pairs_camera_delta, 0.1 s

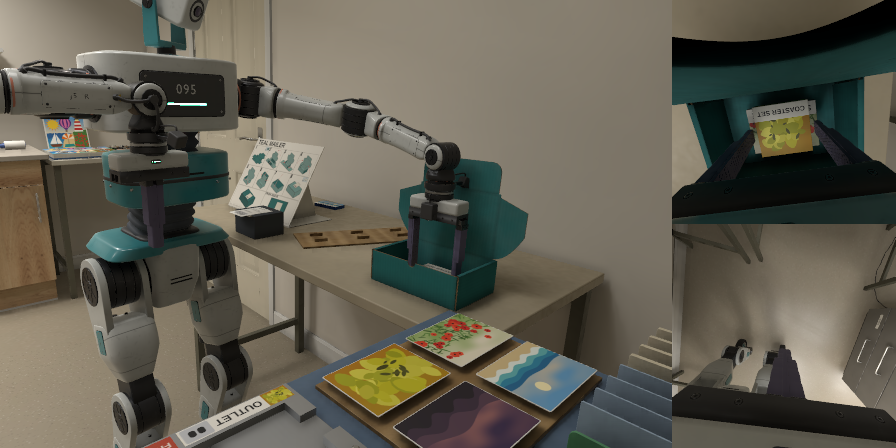R -341 31 874, -3 97 25, -69 17 -71, 0. L 228 102 1078, -2 97 25, 68 20 -70, 110. Base. Camera 415, 2 -97 -26

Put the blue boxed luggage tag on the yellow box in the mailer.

R: position x=+0 y=+0 z=+0 | L: position x=-5 y=-47 z=-8 rotation rx=+0.0 ry=+0.0 rz=+0.0 | base forward=+0 left=+0 turn_left=+0.0
